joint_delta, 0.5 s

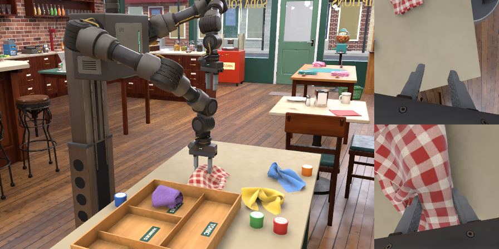R joints 71 -2 -123 64 -54 -4 70, 499 -48 48, 0 0 -100, -100 -1 0, 48. L joints 117 28 -122 124 -62 10 -118, 442 207 365, -1 0 -100, -87 49 1, 40. Torso joints 925. Base. Camera 1024 -1427 657, -38 89 -26, 92 40 0

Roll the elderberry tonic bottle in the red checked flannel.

R505518500576512407542488 L500500500501500500502500 B500500500
